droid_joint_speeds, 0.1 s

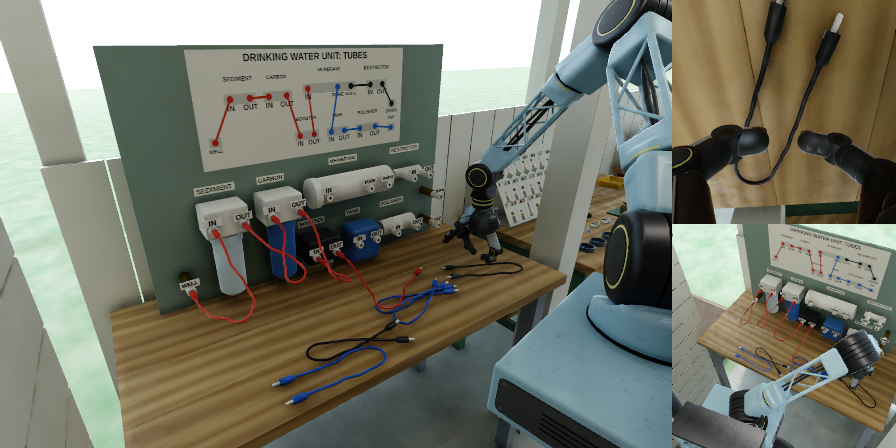R joints 63 48 33 109 -51 37 21, 548 -406 50, -2 -8 -100, 96 -28 0, 26, tips 0 -26 158, 30 124 157, 0 23 160, -30 125 157. Torso joints 535. Base. Camera 8 627 636, 71 -58 -39, -64 -76 -3

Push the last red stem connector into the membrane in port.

[-0.07, -0.01, 0.02, 0.02, -0.01, 0.00, 0.01, 0.83, 0.000, 0.000, 0.000, 0.000, 0.000, 0.000, 0.000, 0.000, 0.000, 0.000, 0.000, 0.000, 0.000, 0.000, 0.000, 0.00]
